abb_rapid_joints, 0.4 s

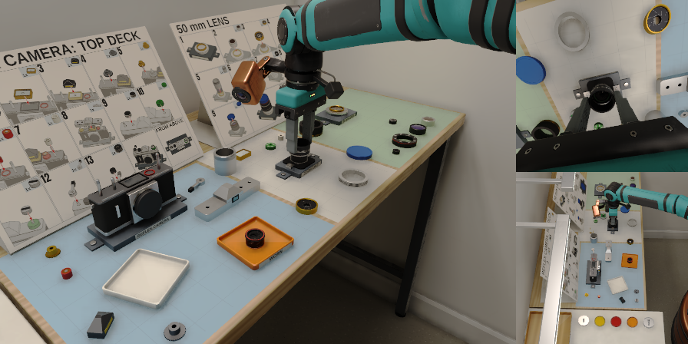R joints 32 19 86 0 75 -31, 724 -412 58, 0 0 -100, 2 100 0, 43. Camera 305 229 419, 56 -67 -49, -77 -64 -1
MoveAbsJ [31.8,19.1,86.3,0.0,74.6,-30.9], vmax, fine, tool0;
g_MoveTo 42.9;

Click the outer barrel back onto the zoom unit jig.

MoveAbsJ [31.8,19.1,86.6,0.0,74.2,-30.9], vmax, fine, tool0;
g_MoveTo 32.9;
